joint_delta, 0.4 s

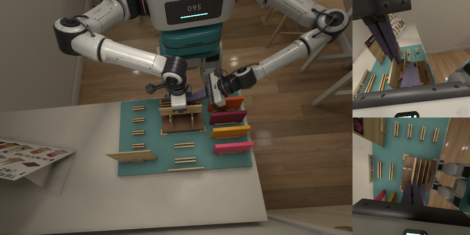R joints 116 27 -110 102 -69 78 -18, 433 -98 166, 1 0 -100, -100 6 -1, 3. L joints 91 38 -109 112 -50 21 -54, 390 -78 138, -4 -86 -51, -100 5 -1, 0. Torso joints 376. Base. Camera 760 -97 888, -38 -3 -93, 12 99 -8

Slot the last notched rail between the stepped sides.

R485498493498489489498497 L501493490494497504505500 B500500500
